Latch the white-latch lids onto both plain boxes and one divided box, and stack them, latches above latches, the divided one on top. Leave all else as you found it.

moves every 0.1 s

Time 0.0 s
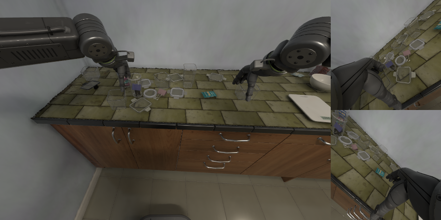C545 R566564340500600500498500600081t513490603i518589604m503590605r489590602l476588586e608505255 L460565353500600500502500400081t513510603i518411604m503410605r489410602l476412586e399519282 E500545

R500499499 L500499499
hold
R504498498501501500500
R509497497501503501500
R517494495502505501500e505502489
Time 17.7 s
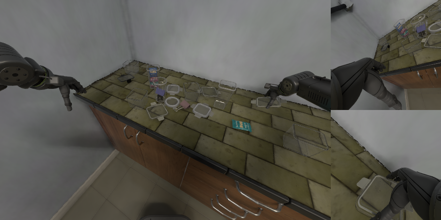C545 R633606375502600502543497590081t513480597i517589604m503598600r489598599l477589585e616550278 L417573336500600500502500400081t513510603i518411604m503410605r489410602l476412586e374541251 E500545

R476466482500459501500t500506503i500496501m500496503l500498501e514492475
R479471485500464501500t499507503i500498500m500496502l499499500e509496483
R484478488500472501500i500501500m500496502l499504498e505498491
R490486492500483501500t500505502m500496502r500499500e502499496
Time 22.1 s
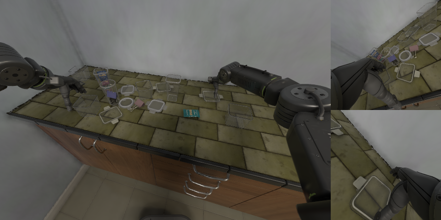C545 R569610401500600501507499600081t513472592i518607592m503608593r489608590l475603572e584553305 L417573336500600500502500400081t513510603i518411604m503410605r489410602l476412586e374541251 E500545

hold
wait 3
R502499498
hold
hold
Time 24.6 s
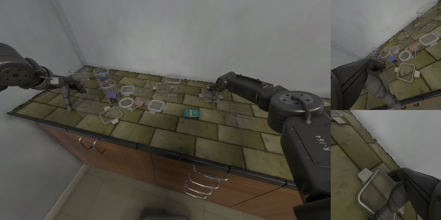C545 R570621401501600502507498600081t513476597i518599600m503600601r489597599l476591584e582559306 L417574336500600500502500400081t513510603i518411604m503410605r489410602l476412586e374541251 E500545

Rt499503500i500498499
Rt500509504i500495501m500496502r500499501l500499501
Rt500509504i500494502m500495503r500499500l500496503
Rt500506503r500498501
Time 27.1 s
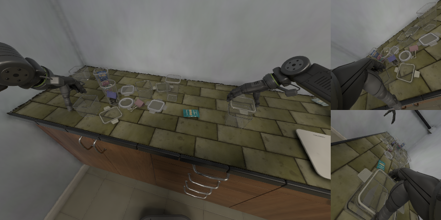C545 R585593354498600501405498532081t511479598i518598599m504598601r490597598l476589585e618553275 L417574336500600500502500400081t513510603i518411604m503410605r489410602l476412586e374541251 E500545

hold
hold
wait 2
Rt499503501m499497501
hold
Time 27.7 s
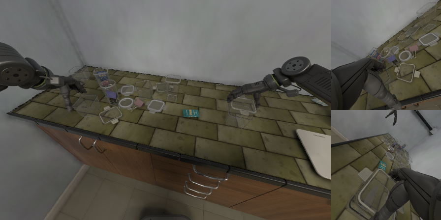C545 R586594353498600501405498530081t513480598i518599599m503598601r490598598l476589585e618553275 L417574336500600500502500400081t513510603i518411604m503410605r489410602l476412586e374541251 E500545

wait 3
R499499499
hold
hold
R501505498503499500500
R503510497505499500500t497503500i500494503m501498500
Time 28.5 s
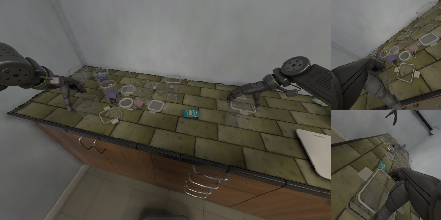C545 R586594353498600502405498530081t513480598i518599599m503598601r489597598l476589585e618553275 L417574336500600500502500400081t513510603i518411604m503410605r489410602l476412586e374541251 E500545

R504515494507499501500
R504517492507499502500
R504516492
R503513494
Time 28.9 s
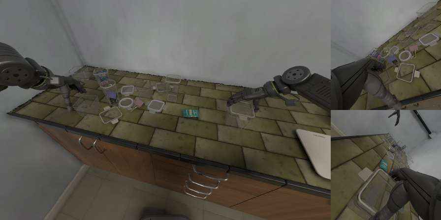C545 R587600352496600509404494529081t513481598i518599599m504599600r489598598l476589585e620555271 L417574336500600500502500400081t513510603i518411604m503410605r489410602l476412586e374541251 E500545

R500508498501500500500
R498504502
R497501504e497498507
R497500504e497496507
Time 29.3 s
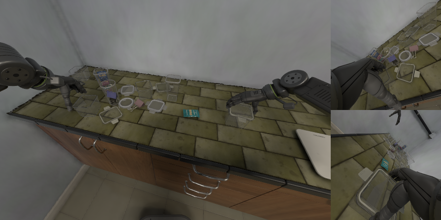C545 R587602352496599510404494529081t513481598i518599599m504599600r489598598l476589585e620556271 L417574336500600500502500400081t513510603i518411604m503410605r489410602l476412586e374541251 E500545

R497500503498500499500
R498501501496500498500
R499503500494500498500
R499504500493500498500
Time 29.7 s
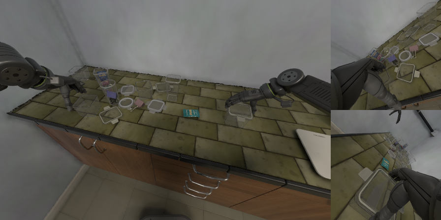C545 R586602353498600506404496529081t513481598i518599599m504599600r489598598l476589585e619555273 L417573336500600500502500400081t513510603i518411604m503410605r489410602l476412586e374541251 E500545

R500504500495500498500
R500504500
R500504499499500499500
hold
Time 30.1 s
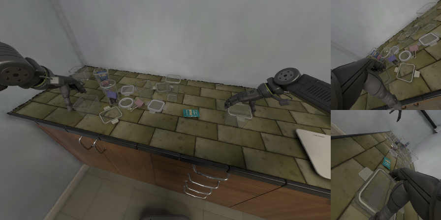C545 R586603354499600501404499529081t513481598i518600599m504599600r489598598l476589585e618555276 L417573336500600500502500400081t513510603i518411604m503410605r489410602l476412586e374541252 E500545

hold
R500500500500500500500
hold
hold
hold
R500499499
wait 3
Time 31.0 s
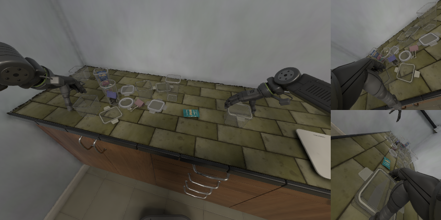C545 R586603353499600501404499529081t513481598i518600599m504599600r490598598l476589585e618555276 L417573336500600500502500400081t513510603i518411604m503410605r489410602l476412586e374541252 E500545

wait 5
R500500499t498501501i500496502m499499501r500497501
R500502499t499500500i500499500m500499500r500499500
R500503498t499499499i500501499m500501499r500501499l500501499
Rt500499499i500502499m500502499r500502499l500502499
R500502499499500500500t500498498i500502499m500503498r500502499l500503498
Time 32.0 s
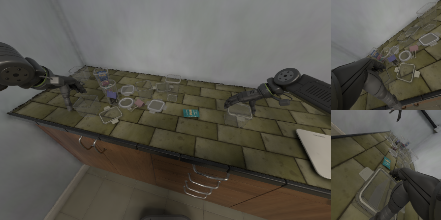C545 R586604353499600501404499529081t513480597i518602597m503600599r489600597l476590584e618555276 L417573336500600500502500400081t513510603i518411604m503410605r489410602l476412586e374541252 E500545

Rt498497498i500502498r500502498l500503498
Rt499491493i500507493m500507494r500508494l499509492
Rt500491493m500506495
Ri500504496l499508492
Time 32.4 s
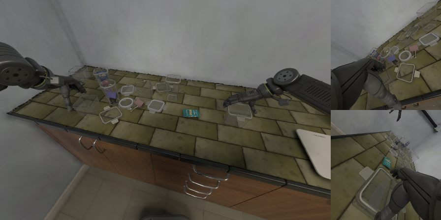C545 R586604353499600500404499529081t512470591i518609591m503607594r489608591l475599577e617555276 L417573336500600500502500400081t513510603i518411604m503410605r489410602l476412586e374541251 E500545

Rt501499499i499500500r500502498l499505495
Rt500501502r500500499
Ri500499501l500502498
R500498499t500501501
hold
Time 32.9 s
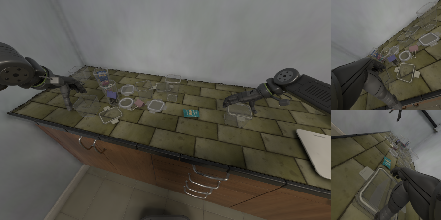C545 R586604353499600500404499529081t513471592i518608592m503608593r489608590l475603572e617555276 L417573336500600500502500400081t513510603i518411604m503410605r489410602l476412586e374541251 E500545

R500495499501502500500
R499492498501508500500
R499489498501516500500
R499489498501525501500
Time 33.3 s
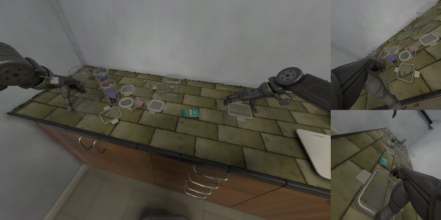C545 R586602353499600501407499537081t513471592i518608592m503608593r489608590l475603572e619554273 L417573336500600500502500400081t513510603i518411604m503410605r489410602l476412586e374541251 E500545

R499490498501532502500
R499492498502536502500
R499493498502538502500
R499494498502539502500
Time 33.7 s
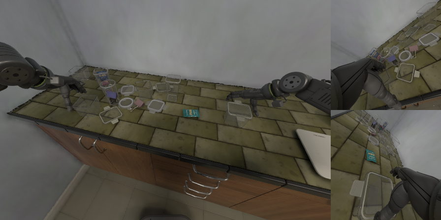C545 R586599353499600503433497574081t513471592i518608592m503608593r489608590l475603572e623553265 L417573336500600500502500400081t513510603i518411604m503410605r489410602l476412586e374541252 E500545

R499494499503539502500
R498496498503539502500
R498496498503539502500
R498496499502539501500e499494500
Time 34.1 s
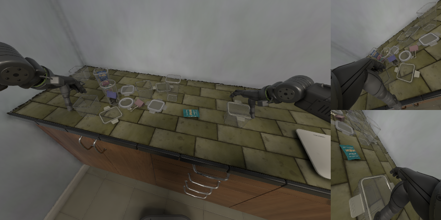C545 R586598353499600506474494596081t513471592i518608592m503608593r489608590l475603572e625553260 L417573336500600500502500400081t513510603i518411604m503410605r489410602l476412586e374541252 E500545

R499497499502539501500
R499497499503539501500
R499497499503536500500
R499497499503529500500
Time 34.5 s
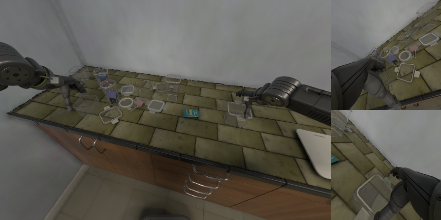C545 R585597353502600509517491598081t513471592i518608592m503608593r489608590l475603572e624551263 L417573336500600500502500400081t513510603i518411604m503410605r489410602l476412586e374541252 E500545

R500498499502520500500
R500499499501511500500
hold
hold
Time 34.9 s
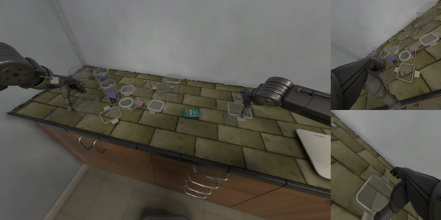C545 R585597353503599510530490595081t513471592i518608592m503608593r489608590l475603572e623551265 L417573336500600500502500400081t513510603i518411604m503410605r489410602l476412586e374541252 E500545

hold
hold
R500503499
R500507499
R500513500499499500500
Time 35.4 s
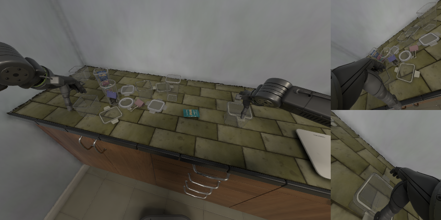C545 R585598353503599510530490595081t513471592i518608592m503608593r489608590l475603572e623551266 L417573336500600500502500400081t513510603i518411604m503410605r489410602l476412586e374541252 E500545

R500516500
R500516500
R500513499500499500500
R500508499
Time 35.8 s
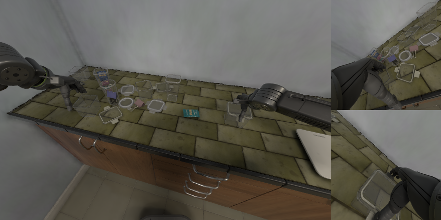C545 R585603353503600509530491595081t513471591i518608592m503608593r489608590l475603572e623553266 L417573336500600500502500400081t513510603i518411604m503410605r489410602l476412586e374541252 E500545

hold
hold
hold
Rt500503502i500497502m500497502r500498502l500499501
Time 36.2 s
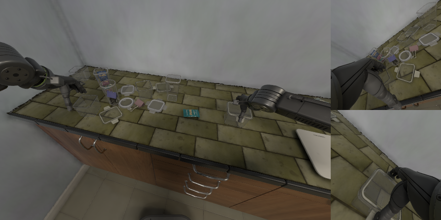C545 R585604353503600509529491595081t513471591i518608592m503608593r489608590l475603572e623553266 L417573336500600500502500400081t513510603i518411604m503410605r489410602l476412586e374541252 E500545

Rt500508506i500492506m500491506r500492506l501495506
Rt500508507i500488509m500488509r500489508l501491509
Rt500499499i500489508m500488508r500488508l501491508
Rt500498498i500495503m500499500r500495503l501495504
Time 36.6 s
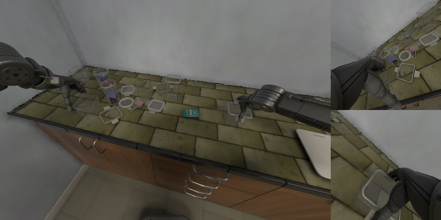C545 R585604353503600509529490595081t513475595i518600599m503600600r489598597l476596580e623553266 L417573336500600500502500400081t513510603i518411604m503410605r489410602l476412586e374541252 E500545

Rt500504501i500499499
Ri500498500m500500499
Rt500508505i500496501m500497501r500497502l500497502
Rt499503502i500495503
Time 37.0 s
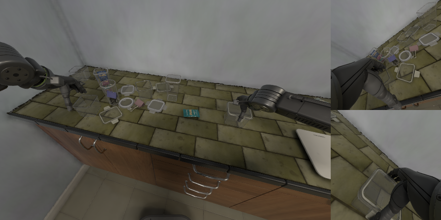C545 R585604353503600509529491595081t514478596i518598598m503599599r489596598l476594581e623553266 L417573336500600500502500400081t513510603i518411604m503410605r489410602l476412586e374541252 E500545

Rt499503502i500493504m500497502l500497503
Rt499504502i499491504m500496502
Rt499506502i499490504m500495502l500498502
Rt499507502i499488504m500494502l500497502
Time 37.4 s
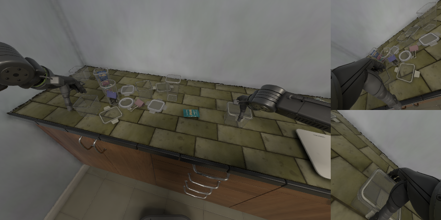C545 R585604353503600509529490595081t513481598i518598599m503598601r489595600l476590584e623553266 L417573336500600500502500400081t513510603i518411604m503410605r489410602l476412586e374541252 E500545

R500501499
Rt499507503i500487505m500493502r501497501
Rt499507503i500486505
Rt499508503i500485505m500492502
hold
Rt499511503i499484505r501497501
hold
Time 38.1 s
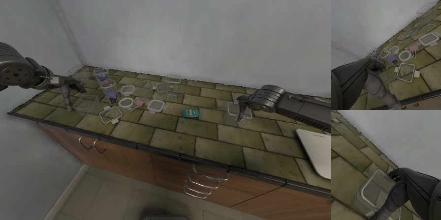C545 R585604353503599509529490595081t513481599i518597600m503597601r489594600l476588585e623553266 L417573336500600500502500400081t513510603i518411604m503410605r489410602l476412586e374541252 E500545

Rt498512504i499482505m500491502r501496501
hold
Rt498513504i500480505m500490502
Rt498515505i500480506
hold
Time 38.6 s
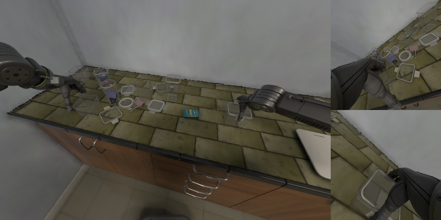C545 R585604353503600509529490595081t513481599i518596600m503597601r489593600l476588585e623553266 L417573336500600500502500400081t513510603i518411604m503410605r489410602l476412586e374541252 E500545

Rt498517505i499479506
hold
Rt499519505i499477505m500489502
hold
Rt499520506i499476506m500488503r501496502
Rt499521506i499475506r501495502
Rt498511504i500488504m500494502r500498501
